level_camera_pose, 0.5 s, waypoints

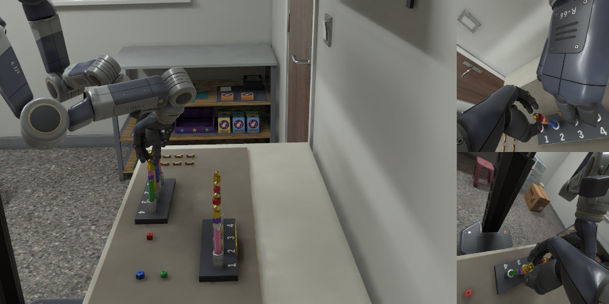R -213 522 1188, 0 100 0, -71 0 70, 24, tips 15 27 124, 24 66 125, 7 67 125, -10 40 66, -21 39 59. L -216 522 1304, 0 100 0, -96 0 -27, 24, tips 15 -27 124, 24 -67 126, 6 -66 125, -10 -40 66, -21 -39 59. Base. Camera 1462, -1 39 92, 100 3 0
R447630547500600500429500570024t500500500i500500500m500500500r500500500l500500500 L446631576500600500404500473024t500500500i500500500m500500500r500500500l500500500 B500500500

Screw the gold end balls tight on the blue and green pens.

R447631547500600500429500570012t500506500i500492500m500493500l499500500 L446631576500600500404500473008t500492500i499511500m500508500
